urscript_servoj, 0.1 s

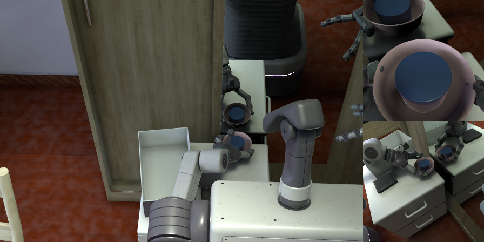R joints 33 53 -4 124 94 -68 65, 629 -228 315, 29 78 -55, 88 -45 -17, 126, tips 0 -75 146, 12 74 147, -12 74 147. L joints 31 8 -12 84 -155 39 -111, 739 93 43, 72 -32 -62, -41 -91 0, 89, tips 0 55 147, 12 -52 147, -12 -49 147. Torso joints 63. Camera -511 167 1724, 63 6 -78, 5 -100 -3
servoj([0.5717, 0.9196, -0.0636, 2.1577, 1.6485, -1.1949, 1.1288]) # right
rq_move(0) # right
set_thumb([0.000, -0.075, 0.146]) # right
set_index([0.012, 0.074, 0.147]) # right
set_middle([-0.012, 0.074, 0.147]) # right
servoj([0.5340, 0.1321, -0.2076, 1.4736, -2.7048, 0.6861, -1.9331]) # left
rq_move(76) # left
set_thumb([0.000, 0.055, 0.147]) # left
set_index([0.012, -0.052, 0.147]) # left
set_middle([-0.012, -0.049, 0.147]) # left
set_torso([0.063])

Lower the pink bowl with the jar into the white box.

servoj([0.5708, 0.9198, -0.0632, 2.1583, 1.6484, -1.1945, 1.1286]) # right
servoj([0.5286, 0.1388, -0.1899, 1.5852, -2.7405, 0.7883, -1.8798]) # left
rq_move(108) # left
set_thumb([0.000, 0.046, 0.147]) # left
set_index([0.012, -0.040, 0.147]) # left
set_middle([-0.012, -0.041, 0.147]) # left
